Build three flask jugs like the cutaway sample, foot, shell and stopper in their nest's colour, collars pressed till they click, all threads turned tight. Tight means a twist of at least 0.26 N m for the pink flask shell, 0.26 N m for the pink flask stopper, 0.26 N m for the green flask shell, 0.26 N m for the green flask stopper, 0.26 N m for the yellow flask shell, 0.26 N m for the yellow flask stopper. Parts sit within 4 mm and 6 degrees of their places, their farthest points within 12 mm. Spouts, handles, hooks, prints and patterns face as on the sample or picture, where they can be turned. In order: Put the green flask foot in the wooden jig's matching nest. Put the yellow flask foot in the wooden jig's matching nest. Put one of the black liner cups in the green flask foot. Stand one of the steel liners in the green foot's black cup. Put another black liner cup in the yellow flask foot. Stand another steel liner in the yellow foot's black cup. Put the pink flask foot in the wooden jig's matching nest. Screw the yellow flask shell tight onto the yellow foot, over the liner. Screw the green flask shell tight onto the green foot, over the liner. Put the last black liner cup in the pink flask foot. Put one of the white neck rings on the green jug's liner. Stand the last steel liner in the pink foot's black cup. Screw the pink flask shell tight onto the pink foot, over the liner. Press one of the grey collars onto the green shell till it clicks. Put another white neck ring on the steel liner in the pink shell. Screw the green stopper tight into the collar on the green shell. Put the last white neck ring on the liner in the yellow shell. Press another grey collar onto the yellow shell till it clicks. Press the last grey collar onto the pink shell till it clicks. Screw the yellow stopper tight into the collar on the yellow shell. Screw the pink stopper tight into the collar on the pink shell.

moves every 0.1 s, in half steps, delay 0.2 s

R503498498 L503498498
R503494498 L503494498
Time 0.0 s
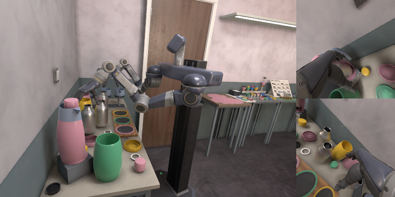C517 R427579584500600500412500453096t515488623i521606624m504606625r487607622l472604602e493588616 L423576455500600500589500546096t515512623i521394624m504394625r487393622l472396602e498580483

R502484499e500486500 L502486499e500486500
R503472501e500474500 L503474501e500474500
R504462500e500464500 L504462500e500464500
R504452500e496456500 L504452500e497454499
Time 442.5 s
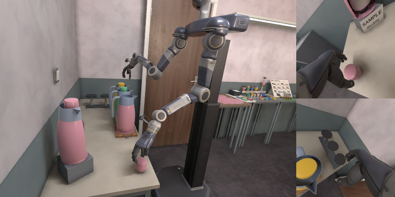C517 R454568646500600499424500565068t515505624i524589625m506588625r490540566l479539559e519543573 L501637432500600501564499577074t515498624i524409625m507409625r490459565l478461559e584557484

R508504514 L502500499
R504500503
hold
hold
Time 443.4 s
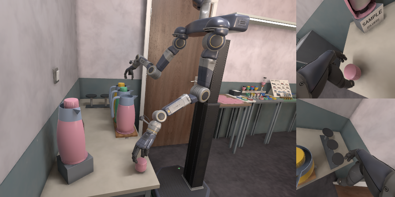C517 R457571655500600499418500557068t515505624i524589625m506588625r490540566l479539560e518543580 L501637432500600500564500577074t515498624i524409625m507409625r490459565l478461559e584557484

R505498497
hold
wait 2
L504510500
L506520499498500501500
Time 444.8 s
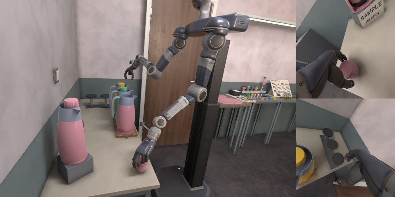C517 R457571655500600499418500557068t515505624i524589625m506588625r490540566l479539560e518543579 L502646432500600500564500577074t515498624i524409625m507409625r490459565l478461559e580556484

Lt500487500i500512500m499512500
Lt500488500i500512500m500512500
Lt500497500i500501500m500501500
Lt501486499i499505500m500504499r500500499l501499499
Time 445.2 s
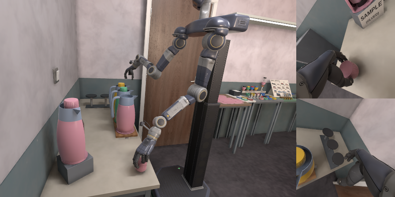C517 R458571655500600499418500557068t515505624i524589625m506588625r490540566l479539560e518543579 L502646432500600500564500577056t515489624i524418625m506418625r490459565l478461559e580556484

Lt502474496i499511499m500510498r500500497l501499497
Lt502469494i499515498m500514497
Lt502471494i499516498r500500497l501500497
Lt502468493i498519497m500517496r500500497
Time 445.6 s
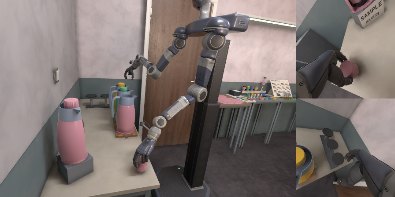C517 R458571655500600499418500557068t515505624i524589625m506588625r490540566l479539560e518543579 L502646432500600500564500577053t515486624i524418626m506419625r490459564l479460557e580556484

Ll500500498
Lr500500497l500500498
hold
Lt503468492r499499497l500499498
L502494499
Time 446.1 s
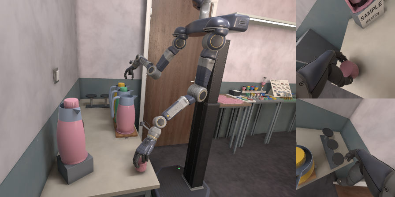C517 R458571655500600499418500557068t515505624i524589625m506588625r490540566l479539560e518543579 L502646432500600500564500577052t515487625i524419625m506420625r491459559l479460554e580556484

L502484499
L501466502t502470493i498517497m499515496r500499498l500499499
L499446507
L495432524t502471494i498516498m500514497r500499499l500499499
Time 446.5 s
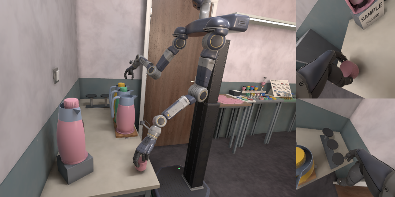C517 R457571655500600499418500557068t515505624i524589625m506588625r490540566l479539560e518543579 L502643432500600500564500577052t515487624i524419625m506420625r490459557l478459552e581557484

L486428545502500499500t502472494i499515498r500499499
L480428559m500513497
L477428566503500496500
L476428568
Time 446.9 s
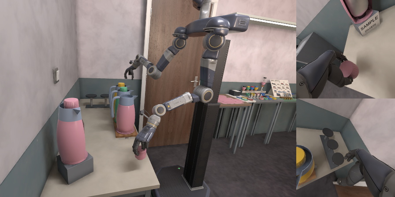C517 R458571655500600499418500557068t515505624i524589625m506588625r490540566l479539560e518543579 L500629439500600500564500577052t515487624i524419625m506420625r490457556l478458551e589557483

L476426568502500499500t502473495
L476426568503500498500
L476426568
L476428568503500498500i498514498
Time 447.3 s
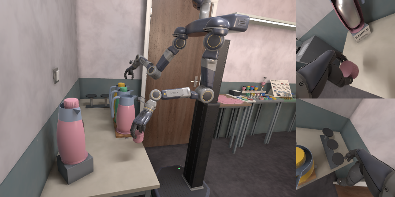C517 R457571655500600499418500557068t515505624i524589625m506588625r490540566l479539560e518543579 L495612454502600501564498577052t515487624i524419625m506420625r490457556l478458551e590557482

L477428566
L477426566502498499500e457494526
L476426568503498498500
L477428570t502471494i499515498m500514497
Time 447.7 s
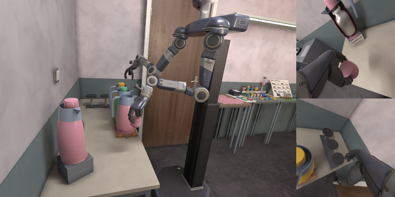C517 R457571655500600499418500557068t515505624i524589625m506588625r490540566l479539560e518543579 L489596469503600503563496577053t515487624i524419625m506420625r490457556l478458551e584557484

L478426567501500497500
L478428567503500496500
L476432568
L476440571502500499500
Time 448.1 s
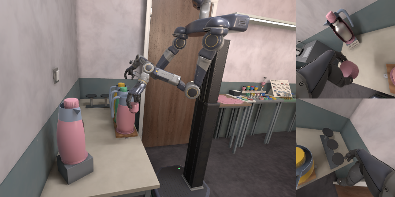C517 R457571655500600499418500557068t515505624i524589625m506588625r490540566l479539560e518543579 L484580485504600504563494578052t515487624i524419625m506420625r490457556l478458551e574555491

L475448574502500499500
L473460579503500498500
L472472585503500498500
L471482587
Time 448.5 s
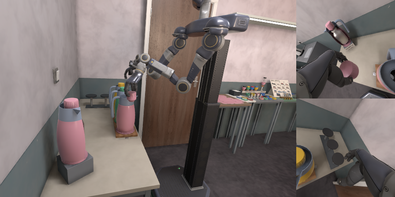C517 R457571655500600499418500557068t515505624i524589625m506588625r490540566l479539560e518543579 L478568502506600506562492578052t515487624i524419625m506420625r490457556l478458551e562549500

L471490592502498499500
L471498592503498498500
L470504586
L477518566
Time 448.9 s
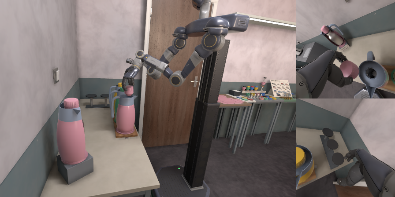C517 R457571655500600499418500557068t515505624i524589625m506588625r490540566l479539560e518543579 L471565522507599507561490578052t515487624i524419625m506420625r490457556l478458551e553541510

L490540535503500501500
L500546512
L503534501
L503518498
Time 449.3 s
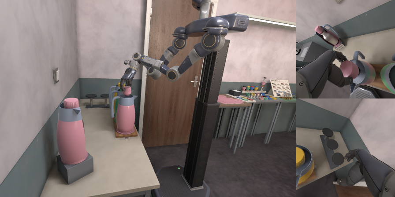C517 R457571655500600499418500557068t515505624i524589625m506588625r490540566l479539560e518543579 L467571535508599509561488578052t515487624i524419625m506420625r490457556l478458551e548534516

L503508496
hold
L503500498
hold
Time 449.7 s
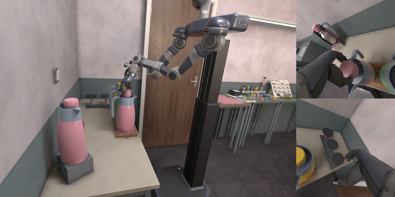C517 R458571655500600499418500557068t515505624i524589625m506588625r490540566l479539560e518543579 L467575535508599509561488578052t515487624i524419625m506420625r490457556l478458551e549535515

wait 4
L503498498
hold
hold
L503506496502500499500
L504514495503500498500
L503514496503500498500
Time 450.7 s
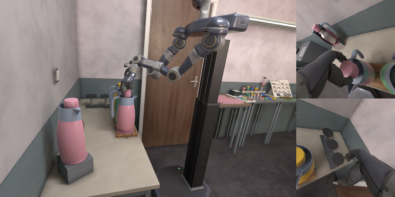C517 R457571655500600499418500557068t515505624i524589625m506588625r490540566l479539560e518543579 L467575535508599509561488578052t515487624i524419625m506420625r490457556l478458551e549535515

L500510496503500498500
L499504494e498496505
Re495496496 L500502491
L501502493498500501500
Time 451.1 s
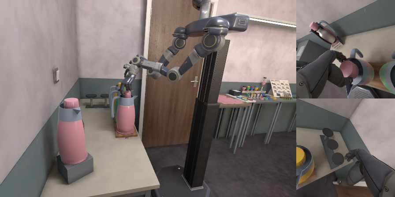C517 R457571655500600499418500557068t515505624i524589625m506588625r490540566l479539560e518543579 L467578534509599511561485578052t515487624i524419625m506420625r490457556l478458551e549535514

L501502493495500503500
L505500502491500508500
L511500508486500512500
L511500508485500513500
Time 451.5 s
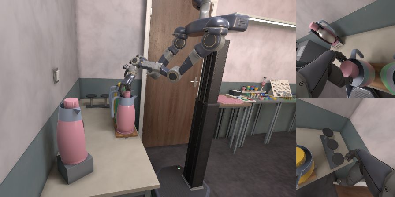C517 R457571655500600499418500557068t515505624i524589625m506588625r490540566l479539560e518543579 L466578533509599510561487578052t515487624i524419625m506420625r490457556l478458551e549535515

L508500507487500510500
L506504503
L504508500t502472495m500513497
hold
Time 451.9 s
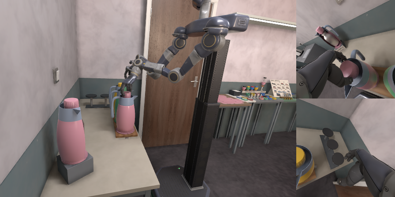C517 R458571655500600499418500557068t515505624i524589625m506588625r490540566l479539560e518543579 L467579534501600500562500579052t515487624i524419625m506420625r490457556l478458551e552536515

hold
hold
L503506498500520500500
L503506498500544500500t502471494
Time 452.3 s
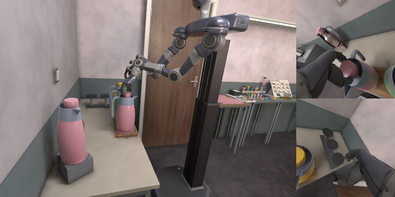C517 R458571655500600499418500557068t515505624i524589625m506588625r490540566l479539560e517542579 L467579535500600499562501579052t515487624i524419625m506420625r490457556l478458551e552536515

L503506498501568497500
L503506498501588497500t503469494i498516498m500514497
L503506496502596499500t503469493i498517498
L503508498502598499500
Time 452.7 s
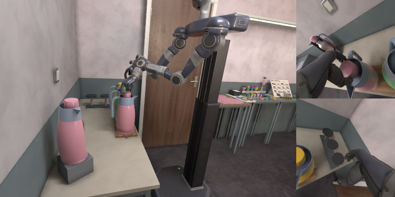C517 R458571655500600499418500557068t515505624i524589625m506588625r490540566l479539560e517542579 L467579535500600499582501557052t515487624i524419625m506420625r490457556l478458551e556542510

L503508498500600500500
L503508498500600500500
L503508498501598497500
L502508499501598497500
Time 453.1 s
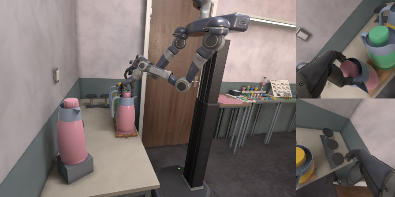C517 R458571655500600499418500557068t515505624i524589625m506588625r490540566l479539560e517542579 L467579534499600499599501487052t516487624i523419625m506420625r490457556l478458551e561549499

L502508499502600499500
L503506498502596499500t501470494i499516498
L503506498500576500500
L503506498500554500500
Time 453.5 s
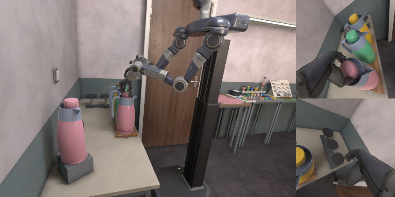C517 R458571655500600499418500557068t515505624i524589625m506588625r490540566l479539560e517542579 L466579535499600500565500424052t516487624i523419625m506420625r490457556l478458551e554546494

L504506500502530499500t500471494i499515498m501513497
hold
L505506497499502498500
Lt501472494i498514498m500512497
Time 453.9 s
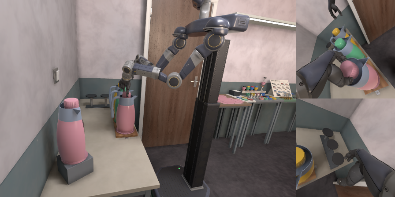C517 R457571655500600499418500557068t515505624i524589625m506588625r490540566l479539560e517542579 L466579535499600501528501404052t516487624i524419625m506420625r490457556l478458551e545541492

Lt502474495i498513498
L503504498t501487499i499506500m500506499
Lt500499500i500499500m500500501
L503502498t500501500i500498500m500498500
Lt500502500i500497500m500497500
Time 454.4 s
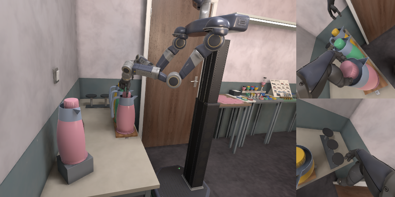C517 R458571655500600499418500557068t515505624i524589625m506588625r490540566l479539560e517542579 L466579535499600500527500404054t514489624i524419625m506420625r490457556l478458551e544541492

L503500498t500503500i500496500m500496500
L503496498t500508500i500493500m500492500r500502502l500501502
L503494498501488502500t501506500i500496500m500495500r500501503l501502503
L503496498501470502500t501503500r500502507l501502506e524516510
L505500497500444500500t500499500l500500504
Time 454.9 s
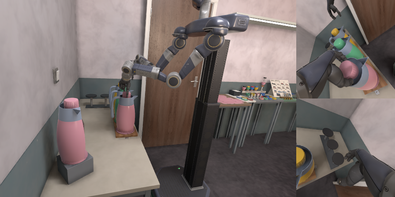C517 R457571655500600499418500557068t515505624i524589625m506588625r490540566l479539560e517542579 L466580535500600500527500404064t514493624i524414625m506414625r490458556l478458551e544541492

L503498498500420500500l500500503
L503498498498408501500t500499500i499500500r500500502l500500502
L503498498498404501500r500500502
L504498500500402500500r500500502
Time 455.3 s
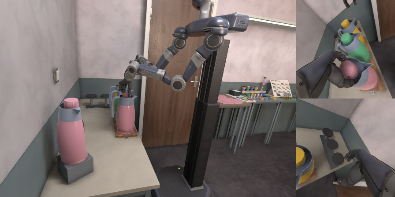C517 R457571655500600499418500557068t515505624i524589625m506588625r490540566l479539560e517543579 L466580534500600500563500422068t515495624i524412625m506412625r490460563l478460557e554546494

L504498500500402500500r500500502l501500501
L503500501500402500500
L502498499498402501500
L503498498498402501500l500501501
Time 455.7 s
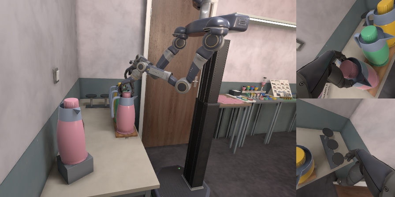C517 R458571655500600499418500557068t515505624i524589625m506588625r490540566l479539560e517542579 L467579534500600499599500485068t515495624i523412625m506412625r490460565l478460558e561549498

L504498500500402500500t500499500i500501500m500501500
L504498500500416500500t500491500i500509500m500509500
L503498501498438501500t500488500i500512500m500512500
L503498498498462501500t500496500i500502500m500502500
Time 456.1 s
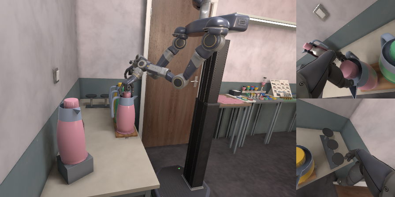C517 R457571655500600499418500557068t515505624i524589625m506588625r490540566l479539560e517542579 L467580535500600500583500556068t515495624i523412625m506412625r490460566l479461560e557543509

Lt501486499i500505500m500505499r500500498l500499498
L505498497502510499500t503471495i499512499m499512497r500500497l501500497
L503500498502530499500t503464492i498517498m499517496r500500497l501500497
L503500498500542500500t502466492r500500497l501499497
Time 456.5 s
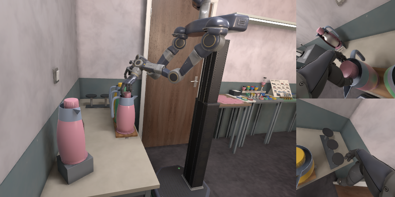C517 R457571655500600499418500557068t515505624i524589625m506588625r490540566l479539560e517543579 L467579535500600499562501578056t515488624i524418626m507418625r490460565l479461559e552537515

L503502496500546500500t502463490i498522496m500521495r500500497l501500497e525526479
L501502497500558500500r500500497l500500498
L501502497500574500500r500500497l500500498
L503504496500584500500t502464490i499520497m500519495l500500498
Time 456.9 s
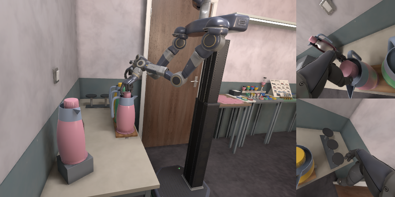C517 R458571655500600499418500557068t515505624i524589625m506588625r490540566l479539560e518543579 L467579535500600500581500558053t516486625i523418626m506419625r490460561l479460555e556542510

L503504498500588500500t501466491i499518497m500517495r500499498l500499498
L502504499500588500500t501468492i499517497m500516496
L502504499502588499500t501470494i498516498m500515497r499499498l500499499
L502502499502588499500t501472494i498515498m500514497l500499499
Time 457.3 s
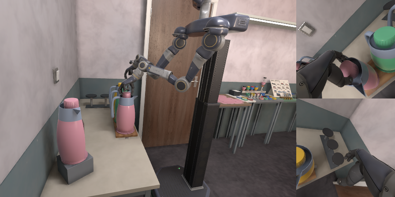C517 R458571655500600499418500557068t515505624i524589625m506588625r490540566l479539560e517542579 L467580534500600499600500501053t516487624i524419625m506419625r491460558l479460553e562549501

L502502499500590500500t501473495i498514498r500499499
L502504499500590500500t501474495m500513497r500498499l500499499
L502504499502588499500i499513498
L502502499502578499500
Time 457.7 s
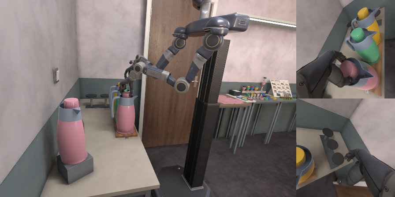C517 R458571655500600499418500557068t515505624i524589625m506588625r490540566l479539560e517542579 L466580535499600499579500439053t515487624i524419625m506419625r490459557l478459551e557548495

L502502499502560499500t501472494i499514498m500514497
L502502499502536499500t501470494i499515498
L503502498499516498500
L503502498499504498500t502468493i498516498m499515496
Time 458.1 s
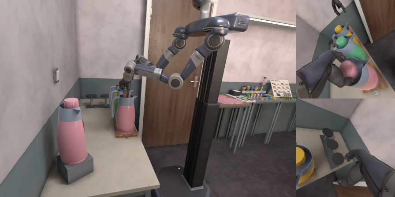C517 R457571655500600499418500557068t515505624i524589625m506588625r490540566l479539560e517542579 L466580535499600500533501406053t515488624i524419625m507419625r490457556l478458551e546542493

hold
hold
Lt501477497i499511499m500511498
Lt500493500i500503500m500503500
L503500498t500501500i500499500m500499500
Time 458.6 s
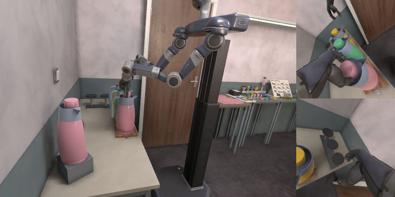C517 R458571655500600499418500557068t515505624i524589625m506588625r490540566l479539560e517542579 L466580535499600500527500404053t515488624i524419625m506419625r490457556l478458551e544541492

Lt500502500i500498500m500498500
Lt500502500i500496500m500497500
Lt500504500i500496500m500496500
Lt500506500i500494500m500493500r500502503l500501501
R503498498 Lt500504500i500496500m500496500r500502506l501502505
Lr500501504l500502504
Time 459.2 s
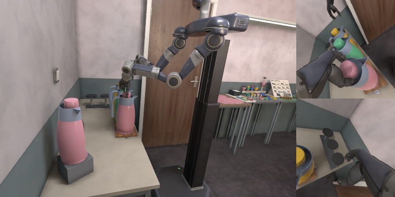C517 R457571655500600499418500557068t515505624i524589625m506588625r490540566l479539560e517543579 L466580535499600500527500404061t515492624i524415625m506416625r490457556l478458551e544541492

Lr500500503l501501506
Lt500499500r500500502
Li499500500l501501504
Lr500500502l500500502
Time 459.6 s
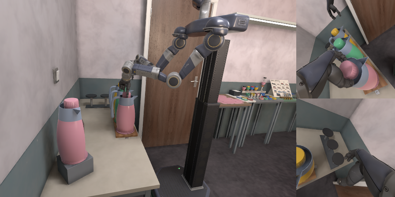C517 R457571655500600499418500557068t515505624i524589625m506588625r490540566l479539560e517543579 L466580535499600500527500404069t515496624i524412625m506412625r490459561l478460556e544541492

Lr500500502l500500501
L502496499500496500500r500500502
L503496498500478500500r500500502
L504498500500458500500
L506500499500432500500e553532514
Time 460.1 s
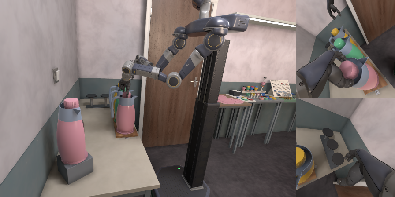C517 R457571655500600499418500557068t515505624i524589625m506588625r490540566l479539560e517543579 L466580535500600500528500404068t515495624i523411625m506412625r490459564l479461559e544541492

L505500497500412500500
L505498497499404503500
L503498498499402503500
L502498499500402500500
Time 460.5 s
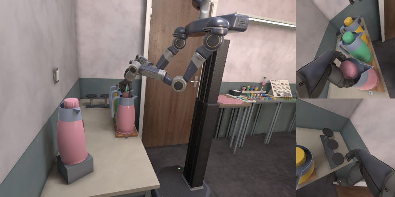C517 R457571655500600499418500557068t515505624i524589625m506588625r490540566l479539560e517543579 L467580535500600500570500428068t515495624i523411625m506412625r490459566l479461559e555547495

L502498499500404500500
L503498501498404501500
L504498500498402501500
L504498500500402500500
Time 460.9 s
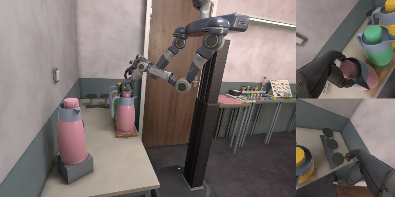C517 R458571655500600499418500557068t515505624i524589625m506588625r490540566l479539560e517543579 L467580534500600500600500494068t515495624i523411625m506412625r490459566l479461559e562549499

L504498500500406500500t500495500i500505500m500505500
L504498500498426501500t500488500i500512500m500512500
L502498499498450501500t500498500i500503500m500504500
L503498498499474498500t500492500i500503500m500503500r500500499l500500499
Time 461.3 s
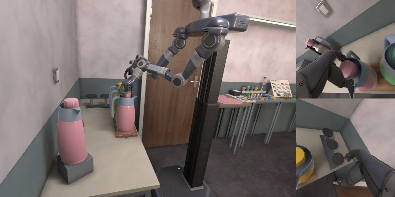C517 R457571655500600499418500557068t515505624i524589625m506588625r490540566l479539560e517543579 L467580535500600500579500562066t515494624i523413625m506413625r490459566l479461559e556542511

L505498497501494497500t502478497i499508499m500508498r500500497l500500497
L503500498502510499500t503465492i499516498m499516496l501500497
L503502498500520500500t503466492i499517498m499517496r500500497
L503502498500522500500t503464490i498522497m500521495r500500497l501499498
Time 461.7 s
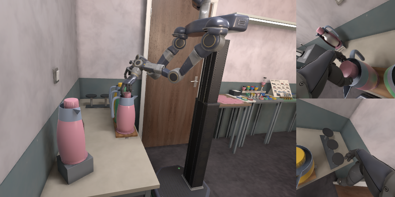C517 R457571655500600499418500557068t515505624i524589625m506588625r490540566l479539560e517543579 L467580535501600499562500578054t515487625i524417625m506417625r490459564l478461558e552537515

L503502496500522500500l500500498
L501504497500524500500t502464490r500500497l500500498
L503504498500524500500t502465491i498520497m500518496l500500498
L503506498500524500500t502466492i498518497m500517496r500499497l500499498
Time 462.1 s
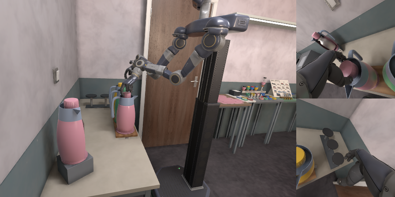C517 R458571655500600499418500557068t515505624i524589625m506588625r490540566l479539560e518543579 L467580535500600499574500568052t516486625i524419625m506419625r490459561l479460555e554540512

L503506498500530500500t501469493i498516498m500515497l500499498
L503508498502552499500t501472494i499515498m500514497r500499498l500499498
L503510496502576499500t501473495i499514498m500513497
L503510496500588500500t501474495i499513498r499499499l500499499
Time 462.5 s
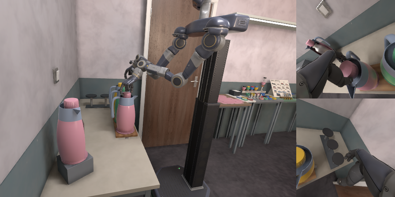C517 R458571655500600499418500557068t515505624i524589625m506588625r490540566l479539560e517543579 L467580535500600499585501552052t515487625i524419625m506419625r490459558l479460553e557544508

L503512496500590500500
L501512497500588500500r499499499e504510470
L501512497500588500500t502472494i498514498e490502478
L501514497500590500500t502469493i498515498m500514497
